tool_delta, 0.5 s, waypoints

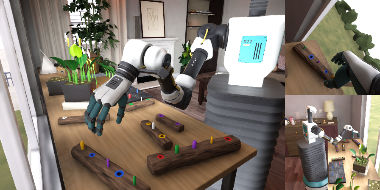R -98 237 440, -21 98 7, -55 -6 -83, 68, tips 15 6 125, 21 88 126, 4 89 125, -12 89 122, -28 91 109. Base. Camera 383, -1 32 95, 100 2 0

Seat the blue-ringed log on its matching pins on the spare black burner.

R520538538519487510501t500500500m500499500r500500500l500500500 B500500500
